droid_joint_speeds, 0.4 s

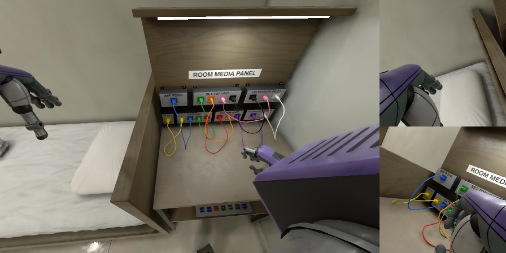R joints -50 32 39 127 123 -23 -72, 252 -346 920, 44 25 -86, 86 15 49, 17, tips 17 24 106, 17 69 108, 6 43 74, -10 40 66. L joints 98 45 -50 122 63 -108 61, 468 152 1187, 0 0 -100, -100 0 0, 96, tips 15 12 123, 21 -106 124, 4 -106 125, -13 -107 122. Torso joints 483. Base. Head -27 46. Camera 131 -36 1375, 62 -31 -72, -45 -89 0

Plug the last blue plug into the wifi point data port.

done
